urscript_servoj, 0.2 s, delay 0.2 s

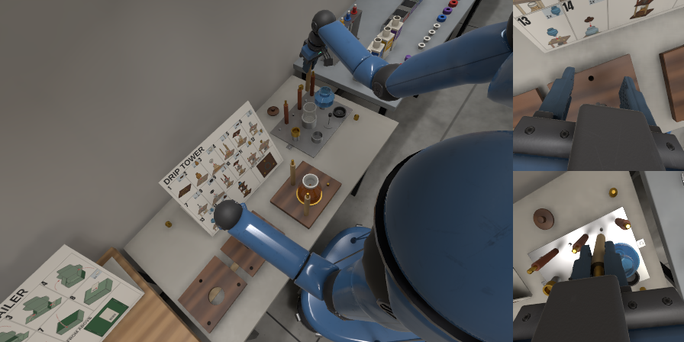R joints 23 32 67 2 -82 -8, 641 -441 204, 27 -7 -96, -25 -97 0, 18. L joints 4 -3 100 11 -81 -34, 485 202 131, 29 -17 -94, -50 -87 0, 61. Torso joints 763. Base. Camera 144 336 988, 40 -31 -86, -76 -63 -12
servoj([0.3948, 0.5545, 1.1614, 0.0356, -1.4348, -0.1375]) # right
rq_move(207) # right
servoj([0.0722, -0.0455, 1.7518, 0.1960, -1.4181, -0.5928]) # left
rq_move(91) # left
set_torso([0.763])
set_base([0.000, 0.000, 0.0000])

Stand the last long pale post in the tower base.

servoj([0.3778, 0.2997, 1.6292, 0.0311, -1.6508, -0.1133]) # right
rq_move(255) # right
servoj([0.0722, -0.0447, 1.7506, 0.1960, -1.4178, -0.5928]) # left
set_base([0.000, 0.000, -0.0002])
